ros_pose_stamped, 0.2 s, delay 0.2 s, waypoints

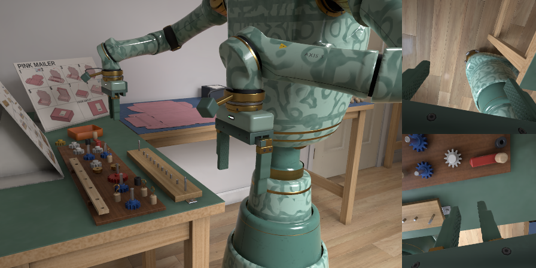R 389 -406 120, 0 -1 -100, 7 -100 1, 26. L 344 283 154, 1 -1 -100, 0 -100 1, 110. Base. Camera 694 790 403, -45 -85 -28, -88 47 1
right_pose: {position: {x: 0.3891, y: -0.4056, z: 0.1200}, orientation: {x: 0.999, y: 0.033, z: 0.000, w: 0.004}}
right_gripper: {position: 0.0259}
left_pose: {position: {x: 0.3441, y: 0.2831, z: 0.1536}, orientation: {x: 1.000, y: 0.000, z: 0.003, w: 0.004}}
left_gripper: {position: 0.1100}
base: {forward: 0.0000, left: 0.0000, turn_left: 0.000}

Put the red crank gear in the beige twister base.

right_pose: {position: {x: 0.4181, y: -0.3078, z: 0.1100}, orientation: {x: 0.999, y: 0.046, z: 0.000, w: 0.004}}
left_pose: {position: {x: 0.3450, y: 0.2852, z: 0.1547}, orientation: {x: 1.000, y: 0.000, z: 0.000, w: 0.000}}
base: {forward: 0.0003, left: 0.0001, turn_left: 0.001}
